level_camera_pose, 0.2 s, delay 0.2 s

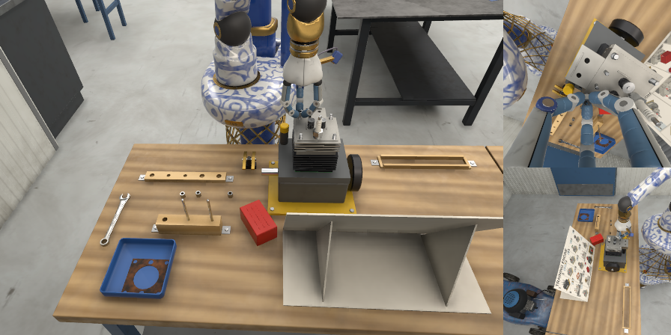R 96 474 674, 0 100 0, -6 0 -100, 7, tips 0 -12 146, 10 5 146, -10 6 146. Base. Camera 1450, -3 70 71, 100 4 0
R524618419500600500494500400007t500500500i500500500m500500500 B500500500

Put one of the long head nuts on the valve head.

R524619419500600500494500400000t500502499i497499498m503499499
